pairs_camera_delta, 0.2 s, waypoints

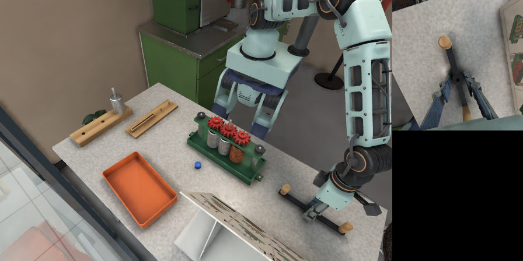R 365 249 658, -3 67 74, -63 56 -53, 38. Base. Camera 671, 2 -67 -75

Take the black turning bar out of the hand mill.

position x=+0 y=+0 z=+0 rotation rx=-0.1 ry=-0.1 rz=-0.2 grip=+10
